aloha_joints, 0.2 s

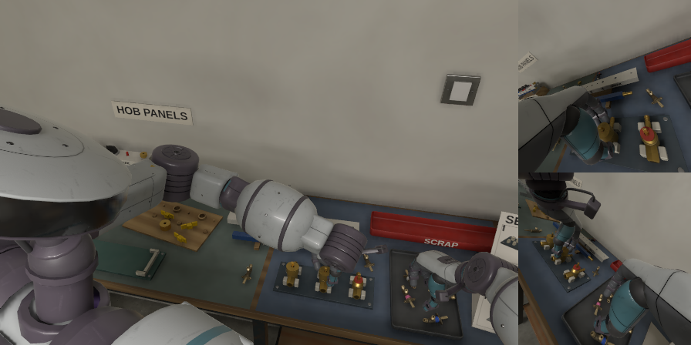R joints 110 66 -118 99 114 -26 -30, 689 -323 97, 3 12 -99, 70 70 11, 28, tips 21 24 153, 22 91 155, 9 54 93. L joints 90 11 -97 96 46 -109 134, 648 -88 61, 2 0 -100, -65 -76 -1, 39, tips 21 -28 153, 34 -88 155, 9 -88 155. Torso joints 525. Base. Camera -62 -386 954, 66 47 -59, 56 -83 -3
[1.575, 0.200, -1.687, 1.679, 0.809, -1.896, 2.334, 0.33, 0.021, -0.028, 0.153, 0.034, -0.088, 0.155, 0.009, -0.088, 0.155, 1.927, 1.155, -2.062, 1.734, 1.982, -0.455, -0.526, 0.24, 0.021, 0.024, 0.153, 0.022, 0.091, 0.155, 0.009, 0.054, 0.093, 0.525, 0.000, 0.000, 0.000]

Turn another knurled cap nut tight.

[1.576, 0.197, -1.686, 1.673, 0.814, -1.898, 2.328, 0.33, 0.021, -0.028, 0.153, 0.034, -0.088, 0.155, 0.009, -0.088, 0.155, 1.927, 1.156, -2.062, 1.734, 1.983, -0.455, -0.527, 0.23, 0.021, 0.025, 0.153, 0.022, 0.091, 0.155, 0.009, 0.055, 0.093, 0.525, 0.000, 0.000, 0.000]
